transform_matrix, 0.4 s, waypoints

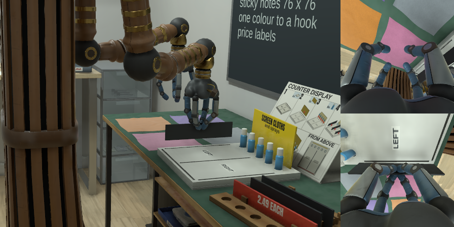R 479 100 113, 0 0 -100, -69 72 1, 7, tips 0 -15 178, 13 -1 177, -1 12 178, -11 1 178. L 470 332 178, 0 0 -100, 97 -26 0, 60, tips 0 40 179, 40 0 179, 0 -40 179, -40 0 179. Base. Camera -239 -1459 548, 35 91 -23, 94 -35 4
right matrix: -0.722 -0.691 -0.004 0.479 -0.691 0.722 0.005 0.100 0.000 0.006 -1.000 0.113; gripper: 0.007; thumb: 0.000 -0.015 0.178; index: 0.013 -0.001 0.177; middle: -0.001 0.012 0.178; ring: -0.011 0.001 0.178
left matrix: 0.260 0.966 0.002 0.470 0.966 -0.260 0.001 0.332 0.001 0.002 -1.000 0.178; gripper: 0.060; thumb: 0.000 0.040 0.179; index: 0.040 0.000 0.179; middle: 0.000 -0.040 0.179; ring: -0.040 0.000 0.179
base: 0.000 0.000 0.000

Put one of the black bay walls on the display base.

right matrix: -0.722 -0.692 -0.001 0.481 -0.692 0.721 0.012 0.104 -0.008 0.010 -1.000 0.091; gripper: 0.000; thumb: -0.003 0.002 0.167; index: -0.006 0.013 0.164; middle: 0.001 -0.018 0.156; ring: 0.018 -0.011 0.156
left matrix: 0.260 0.966 0.002 0.470 0.966 -0.260 0.002 0.332 0.002 0.001 -1.000 0.178
